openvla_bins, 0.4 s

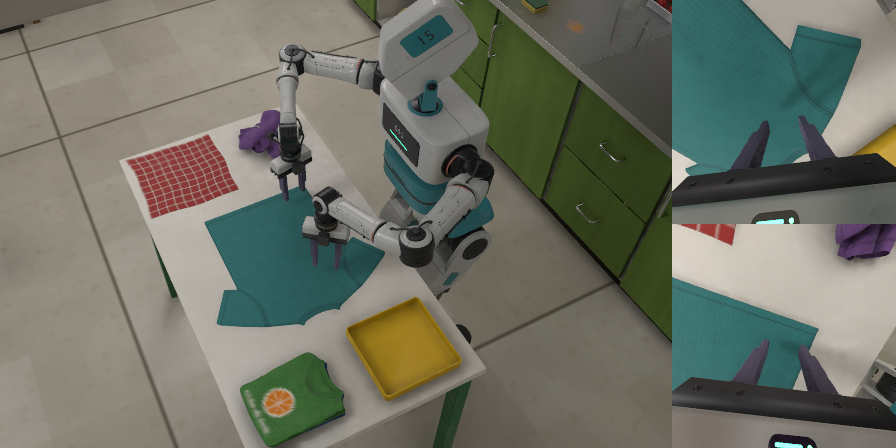R -138 -106 2307, 1 63 77, 79 -49 38, 55. L -30 117 2104, -2 70 71, 98 16 -13, 55. Base. Camera 2557, -1 -64 -77

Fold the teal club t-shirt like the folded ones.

132 121 136 128 138 141 88 172 114 144 134 95 89 89 128 128 128
